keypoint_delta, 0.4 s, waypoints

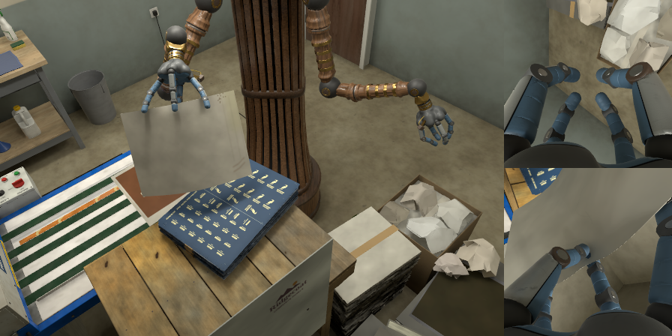R -361 870 1147, -1 50 -87, -1 -87 -50, 0, tips 0 -11 182, 115 0 177, 0 7 183, -115 0 177. L 749 1335 1363, 46 82 -33, -88 40 -25, 42, tips 0 31 179, 30 0 179, 0 -30 179, -32 0 179. Camera 2322, -7 73 68, 100 10 0

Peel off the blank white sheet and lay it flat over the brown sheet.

R399490528464500504461500504t500518489i500500500m501473485r499500500 L501500500495503499503499501t500500500i500500500m500500500r500500500
